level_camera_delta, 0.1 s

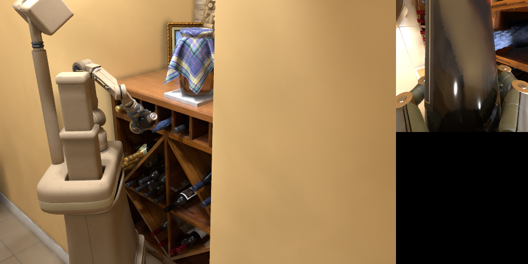R -236 616 1492, 36 82 45, 54 -57 61, 57, tips 0 -37 121, 10 37 123, -10 31 123. Camera 1603, 0 40 92, 100 0 0

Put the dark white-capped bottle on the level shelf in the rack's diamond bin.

R500518499500500501485t500538488i500468492m500470491
